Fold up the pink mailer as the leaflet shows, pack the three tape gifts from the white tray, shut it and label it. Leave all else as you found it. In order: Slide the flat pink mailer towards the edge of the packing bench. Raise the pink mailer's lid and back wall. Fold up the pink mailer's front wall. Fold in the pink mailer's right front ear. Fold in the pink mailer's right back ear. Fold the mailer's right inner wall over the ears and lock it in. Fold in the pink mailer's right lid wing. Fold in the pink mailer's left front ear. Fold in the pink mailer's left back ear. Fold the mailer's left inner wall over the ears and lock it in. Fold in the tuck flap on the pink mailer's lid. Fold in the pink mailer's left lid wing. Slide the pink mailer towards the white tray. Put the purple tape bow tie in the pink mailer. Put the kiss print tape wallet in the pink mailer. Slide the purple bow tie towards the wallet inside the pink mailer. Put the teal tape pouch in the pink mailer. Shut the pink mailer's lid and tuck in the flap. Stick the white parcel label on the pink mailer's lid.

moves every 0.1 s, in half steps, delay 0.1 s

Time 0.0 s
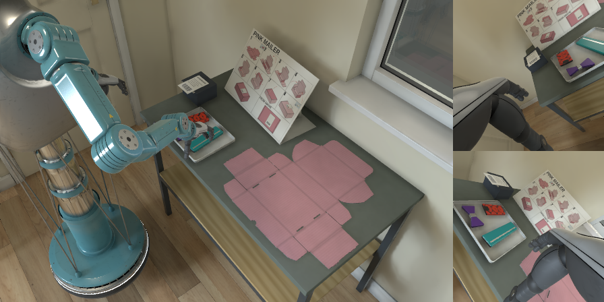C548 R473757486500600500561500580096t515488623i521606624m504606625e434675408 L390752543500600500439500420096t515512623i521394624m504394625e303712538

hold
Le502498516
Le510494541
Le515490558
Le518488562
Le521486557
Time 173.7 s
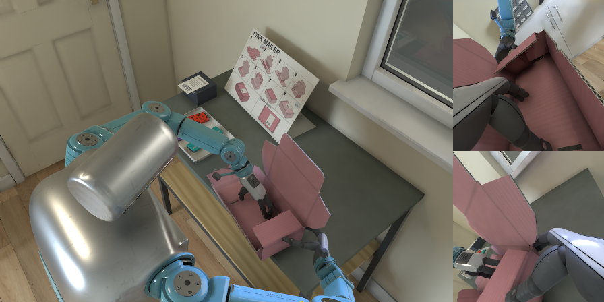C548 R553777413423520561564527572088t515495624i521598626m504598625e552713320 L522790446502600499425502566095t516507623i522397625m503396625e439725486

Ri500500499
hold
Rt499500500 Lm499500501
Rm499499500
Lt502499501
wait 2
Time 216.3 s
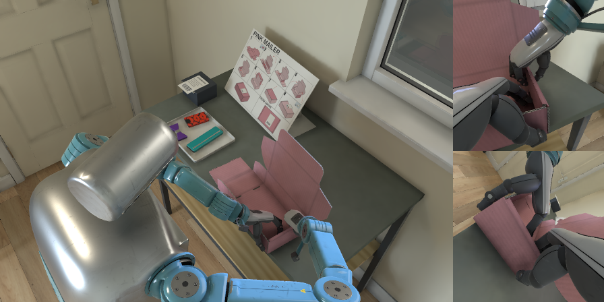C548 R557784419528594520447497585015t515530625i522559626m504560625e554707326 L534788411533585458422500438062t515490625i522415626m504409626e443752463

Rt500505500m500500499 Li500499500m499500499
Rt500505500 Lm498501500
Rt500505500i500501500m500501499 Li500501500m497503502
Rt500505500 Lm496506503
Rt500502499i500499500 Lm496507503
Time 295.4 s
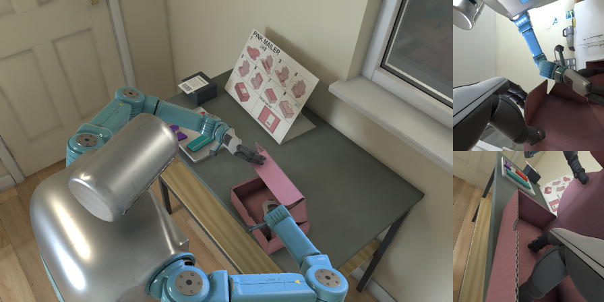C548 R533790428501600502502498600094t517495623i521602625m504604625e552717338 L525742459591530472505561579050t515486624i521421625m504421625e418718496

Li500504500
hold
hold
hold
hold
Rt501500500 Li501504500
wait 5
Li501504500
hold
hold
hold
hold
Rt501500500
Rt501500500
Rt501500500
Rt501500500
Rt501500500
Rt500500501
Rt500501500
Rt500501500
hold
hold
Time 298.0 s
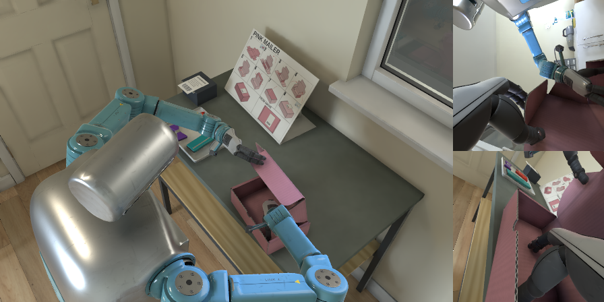C548 R533790428501600502502498600094t517494623i521602625m504604625e552717338 L525742459591530472505561579050t515486624i521421626m504421625e418718496

hold
Rt501500500 Li501504499
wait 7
Li500503500
L503500506
R500504500 L506486515
L508472525e509474505
R500506500 L505468534i500504500
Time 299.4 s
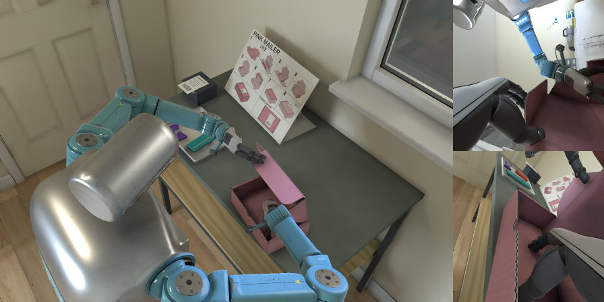C548 R533790428501600502502498600094t517495623i521602625m504604625e552717338 L526741460591530472505561579050t515486624i521420625m504421625e418717497

R500508500 L500466540
R500510500t499500500 L497468543
Rm500500501 L493474546496498503500
L487486549490494512500
L482494555483492521500i500498500
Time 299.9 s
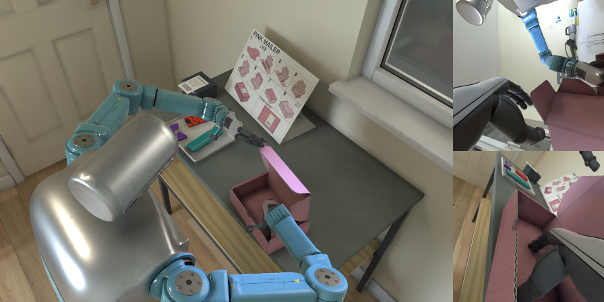C548 R533790428501600502502498600094t517494623i521602625m504604625e552716338 L526733471591531472503562579049t515486624i521424625m504421625e417711498

L479496562478488528500i500497500
L483498563474486530500
L496504551475486532500
L510510537475486532500
Rt499501500 L522514525473486535500
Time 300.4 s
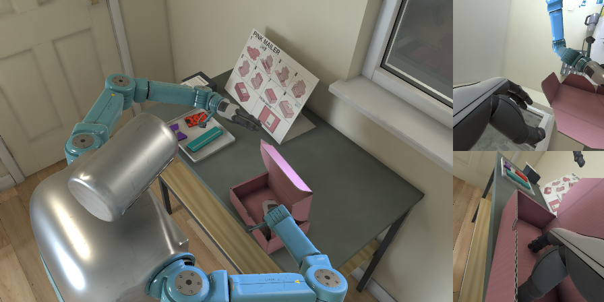C548 R533790428501600502502498600094t517494623i521602625m504603625e552717338 L521733486584547473479574564050t515486624i521421625m504421625e413706499

L527518520471484535500
Rm500501500 L529520520471484535500
L529522520471484537500e536478496
L532520521471484537500
Rt498501500 L532518521471482537500
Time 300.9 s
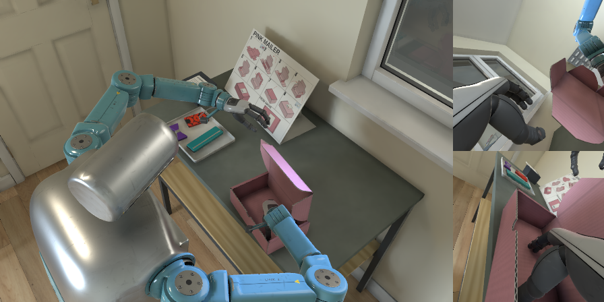C548 R533790428501600502502498600094t517494623i521602625m504604625e552717338 L527738491569565469447575539050t515486624i521421625m504421625e419703499

L530520522471482537500
L530522522469484537500
L529524518469484537500
L528526512471484537500
L525530504471484537500
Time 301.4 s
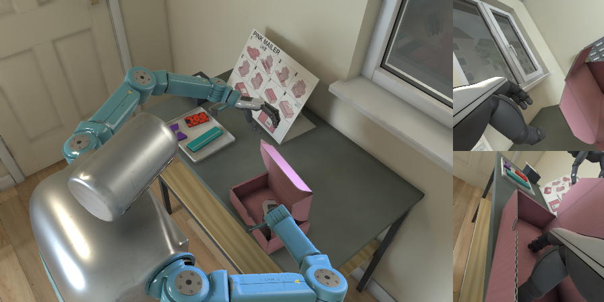C548 R533790428501600502502498600094t517494623i521602625m504604625e552717338 L534744496550576458420559510050t515486624i521421625m504421625e431698495

L524534498471484537500e542506481
L523536494471482537500e538512482
Rm501501500 L521538493471482535500e537516480
L521534489473484533500e537520478
L521530481476488530500e537518476
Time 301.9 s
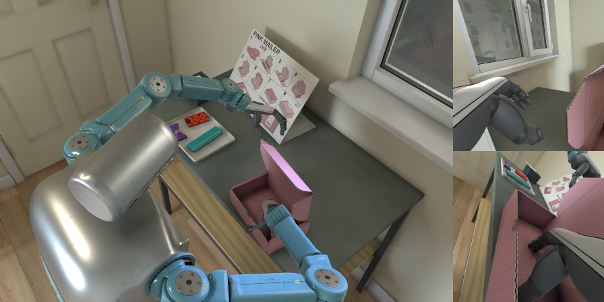C548 R533790428501600502502498600094t517494623i521602625m504604625e552717338 L539753495532576444405528484050t515486624i521421625m504421625e443699490

Rt498501500 L525524466480490525500
L529518453483490521500
L529512451487490518500
L520508460490494514500
L511504480
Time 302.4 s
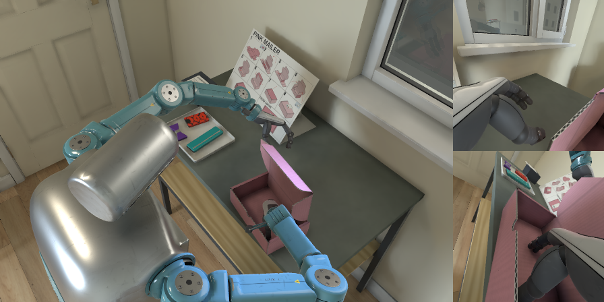C548 R533790428501600502502498600094t517494623i521602625m504604625e552717338 L546758485522571433404503472050t515486624i521421625m504421625e451701484

Rt497501500
Rm500501501
hold
hold
hold
Rm500502500
hold
hold
hold
hold
Rm501502500
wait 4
Rt497501500
hold
hold
Rm500501499
hold
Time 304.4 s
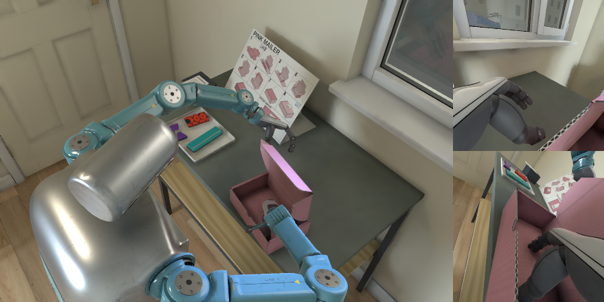C548 R533790428500600502503498600094t516494623i521602625m504604625e552717338 L547758483520570432404500471050t515486624i521421625m504421625e453700483

hold
hold
hold
Rm500500501
Rm500499501
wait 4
Rm500499501
hold
hold
hold
Rm500498500
Lt500499500i500501500m500501500
L486502502498498500500t500495500i500505500m500505500
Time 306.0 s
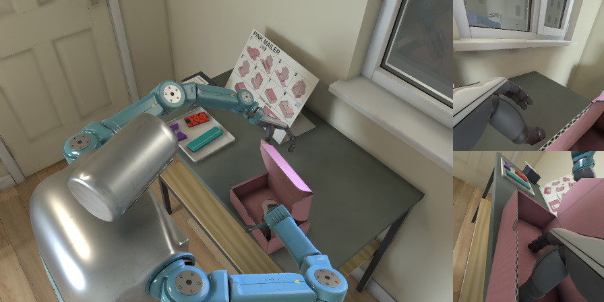C548 R533790428500600502502498600095t516494623i521602625m504604625e552717338 L547759483520570432404500471050t515486624i521421625m504421625e453700483

L462504506496496499500
L447504500495494497500t500495500i500505500m500505500
Rm500498501 L445502486495492497500t500496500i500505500m500505500
L453502469494492499500t500496500i500505500m500505500
L461502457491494497500t500496500i500505500m500505500
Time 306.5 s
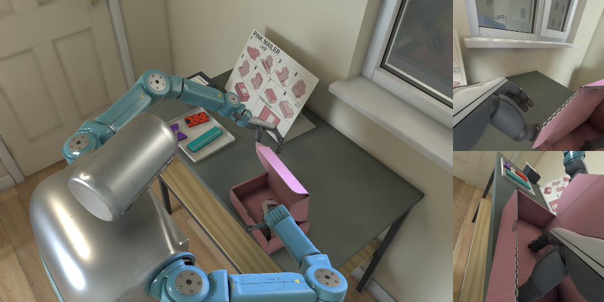C548 R533790428500600502502498600095t516494623i521602625m504604625e552717338 L536759481526567431406500466035t515478624i521428625m504428625e441696491

R504510497 L476504451491492497500t501497500i500505500m500505500
L490504449491488497500t501498500i500505500m500505500
L505502453490488500500t501500501i500505500m500505500
L518498461490488500500t501500501i500505500m500505500
Rm498499500 L523498466492490499500t501500501i500505500m500505500
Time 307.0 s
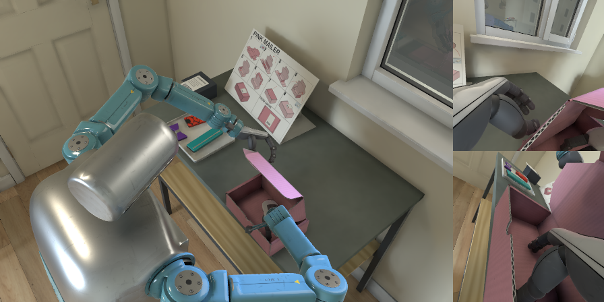C548 R533790428501600503502497600095t514493623i521602625m505603626e552717338 L533758470534561429410500457018t514468623i521436625m504435625e432696495

Rt500502500m498500500 L520502471494494499500t501499501i500505500m500505500
L517502477496498501500t501499501i500505500m500505500
Rt501502500 L516504483496498501500t501498501i500505500m500505500
L515504490496498501500t501497500i500505500m500505500
L513504494496498501500t501496500i500505500m500505500
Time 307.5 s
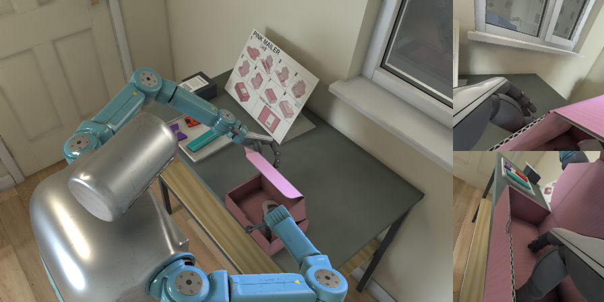C548 R533790428501600502502498600095t515493622i521602625m504603625e552717338 L537758465537558427412498453008t515465624i521442626m504442625e434698494

L512502496t500496500i500506500m500505500
L508502499498498500500t500496500m500505500
Rt501502501 Lt500496500
L504502499498498498500t500499500i500503499m500501500
Rm499500501 Lt501493498i499506498m500502499
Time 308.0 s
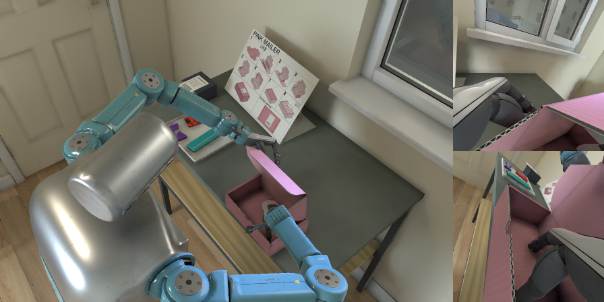C548 R533790428501600503502497600095t515493622i521602625m504603625e552717338 L539758464537557426412496452000t515460625i521448626m504450625e436698493

L502504500500498500500t501487495i499510496m501504498
Rt502502500m499501500 Lt501489496i499507497
L502502500t501497499i500503499m500501500
hold
Rm499501500
hold
Li499503499
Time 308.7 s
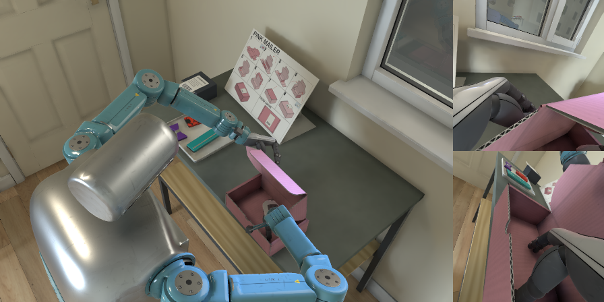C548 R533790428501600502502498600095t515493623i521602625m504604625e552716338 L539758464538556426412496452000t515458624i522449626m504451625e436698493

hold
Lt500498499
Rt502501501 Li500503499
Rm500501501
hold
Rt502502500
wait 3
Rt502501500 Lt501497499
hold
hold
Rt503501501
Rm499501500
hold
Rt503502500
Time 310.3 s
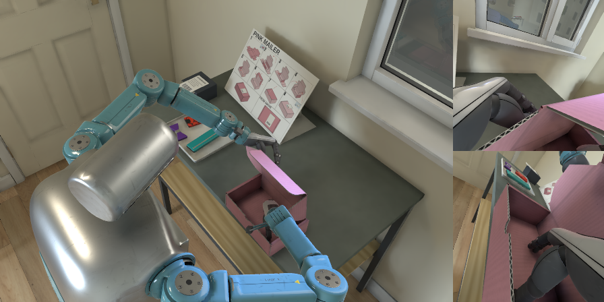C548 R533790428501600503502497600095t516493623i521602625m504603626e552717338 L539758464538556426412496452000t515459624i522449626m504451625e436699493

Rm500502499
hold
hold
hold
hold
hold
hold
Rm499500501
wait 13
Rm500500501
hold
hold
hold
hold
Rm500500499
hold
hold
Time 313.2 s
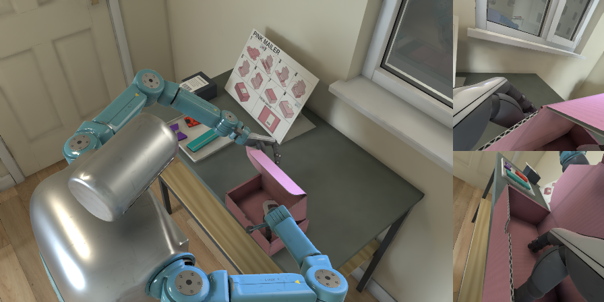C548 R533790428501600503502497600095t517493623i521602625m504604626e552717338 L539758464538556426412496452000t515459624i522449626m504451625e436699493

hold
hold
Rm500499501
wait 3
L514502512t501500500i500499500m500497501
L524502527t500514501i501488502m500485502
L522502535502500500500t501526502i502469502m499464503
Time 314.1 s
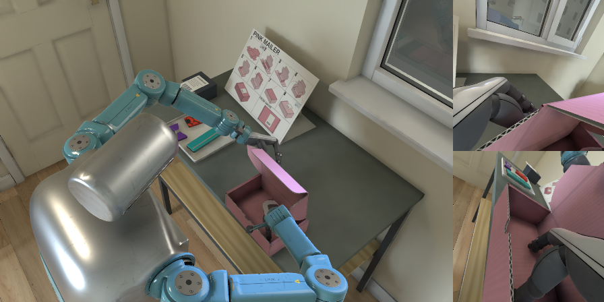C548 R533790428501600502502498600095t517493623i521602625m504604625e552716338 L541758466538556426412496452000t515460624i522449626m504450625e437699493

L514500538504502501500t500532501i500466501m500465500
L502502542508504501500t500526499i498478498
L495506545512504502500i498487497m501489497
L485512547513506504500
Rt501501501m499499501 L480512543515508504500
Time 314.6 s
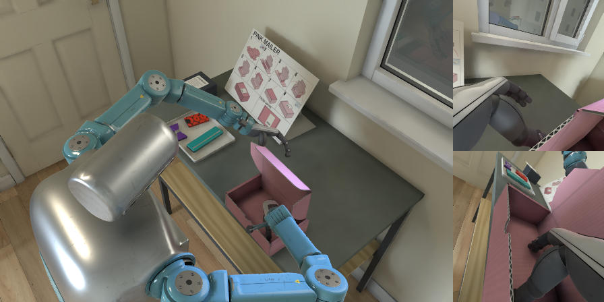C548 R533790428501600502502498600095t517493623i521602625m504604625e552716338 L542759476535561429411498454064t515493625i521416626m504413626e441697491

L482514539515508504500i500498500
L483514531513506504500
L491510518
Rt501502500 L497504507
hold
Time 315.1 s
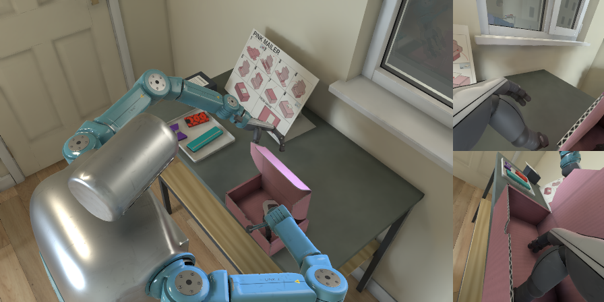C548 R533790428501600503502497600095t516493623i521602625m504603626e552716338 L538762485529569434409499459070t515496624i521411625m504411625e441696491

hold
hold
hold
hold
Rt502501500m500499500
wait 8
Rm501500499
hold
Rm501500500
hold
Rm500499501
Rt501501500
